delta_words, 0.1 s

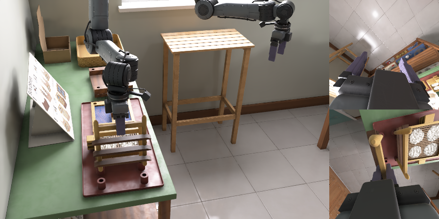R -136 687 958, -1 100 0, -22 0 98, 16. L 530 638 1502, 0 100 0, -61 0 -79, 94. Base. Camera 947, 1 53 85, 100 -2 0

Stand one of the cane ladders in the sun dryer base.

R right 16 away 4 ccw 3 close 15 L right 0 B500500500
